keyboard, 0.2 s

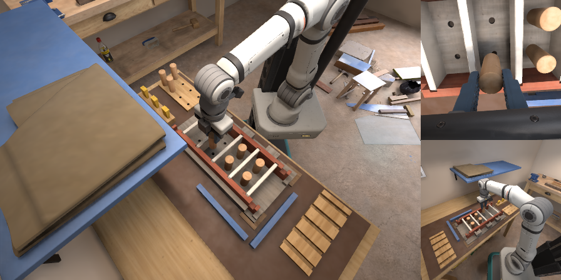R 4 538 319, -1 100 0, 69 0 -72, 28. Base. Camera 683, -1 87 49, 100 1 0

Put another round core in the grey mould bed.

> d1 f19 s5 x27
